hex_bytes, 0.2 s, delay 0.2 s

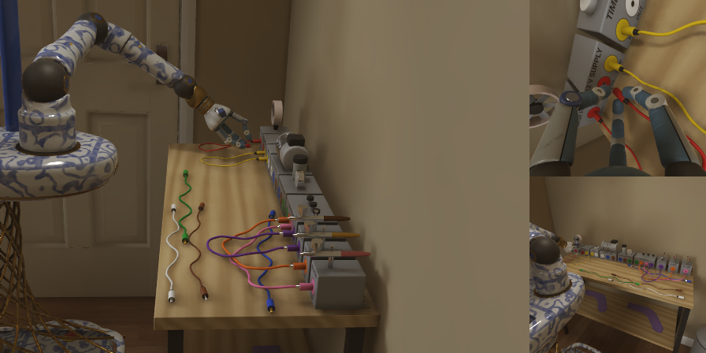R -31 602 1918, 76 64 -8, -64 77 7, 17, tips 0 -19 147, 12 9 149, -13 8 150. Base. Camera 660, 2 35 94, 100 -6 0

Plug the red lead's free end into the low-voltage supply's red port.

7E97BC8817ED7C87D8FCE800800800800800800800800800800800800
